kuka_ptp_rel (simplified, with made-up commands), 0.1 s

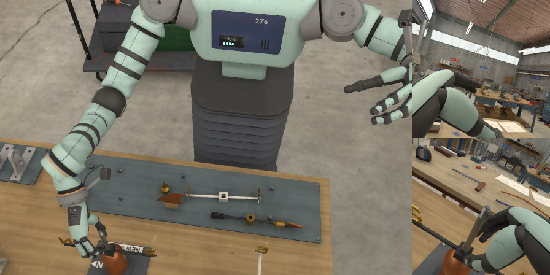R joints 43 28 3 76 69 -88 36, 631 -269 152, 3 39 -92, 100 2 4, 29, tips 12 18 104, 20 59 105, 5 60 105. L joints 54 77 -10 115 87 -43 93, 506 196 565, 34 -89 -29, -88 -20 -42, 81, tips 13 10 103, 18 -89 104, 3 -89 105. Torso joints 284. Base. Camera 943 23 997, -61 -9 -79, -15 99 0

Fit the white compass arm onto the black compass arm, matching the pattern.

R: PTP_REL {A1 1.62, A2 2.03, A3 0.75, A4 -1.05, A5 4.92, A6 -3.34, A7 -2.65}
R: GRIP(35.4)
R: SET_thumb({thumb_x 0.9, thumb_y -0.2, thumb_z 0.0})
R: SET_index({index_x 0.0, index_y 1.0, index_z 0.0})
